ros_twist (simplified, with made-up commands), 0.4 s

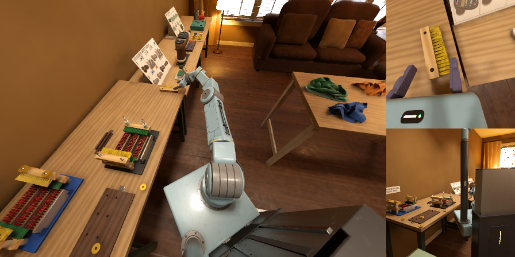R 845 -169 854, 60 61 -51, 71 -70 -1, 72. Camera 5 150 1466, 52 -28 -81, -47 -88 0

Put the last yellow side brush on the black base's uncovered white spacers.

twist: {linear: {x: 0.010, y: 0.015, z: -0.077}, angular: {x: 0.00, y: 0.00, z: 0.02}}
gripper: {position: 0.072}
